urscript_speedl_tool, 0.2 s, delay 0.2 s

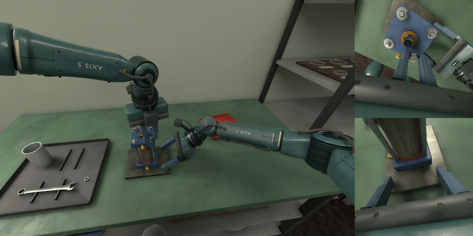R -49 472 377, -78 62 -10, -12 0 99, 85. L -85 338 347, -1 100 0, 90 1 43, 21. Base. Camera 501, 0 61 80, 100 0 0

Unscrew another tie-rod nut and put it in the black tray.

speedl(in_tool([0.000, 0.000, 0.000, 0.00, 0.00, 0.00]), a=5) # right
rq_move(58) # right
speedl(in_tool([0.000, 0.000, 0.000, -0.01, -0.01, 2.26]), a=5) # left
rq_move(207) # left
set_base([0.000, 0.000, 0.00])
